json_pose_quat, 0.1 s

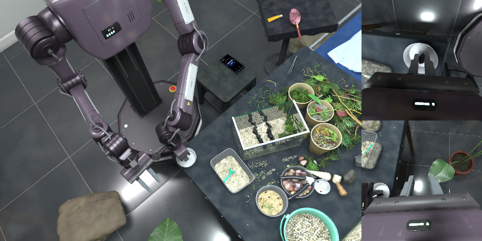R 498 -247 148, 67 5 -74, 15 -99 7, 36. L 451 -82 26, 21 6 -98, -98 4 -21, 13. Camera 857 -195 1155, -43 16 -89, 62 76 -16
{"right": {"position": [0.498, -0.247, 0.148], "rotation": [0.007, 0.930, 0.086, 0.358], "gripper": 0.036}, "left": {"position": [0.451, -0.082, 0.026], "rotation": [0.095, -0.690, 0.715, -0.053], "gripper": 0.013}}

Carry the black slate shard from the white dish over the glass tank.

{"right": {"position": [0.498, -0.247, 0.147]}, "left": {"position": [0.451, -0.081, 0.026], "rotation": [0.094, -0.691, 0.715, -0.051], "gripper": 0.000}}
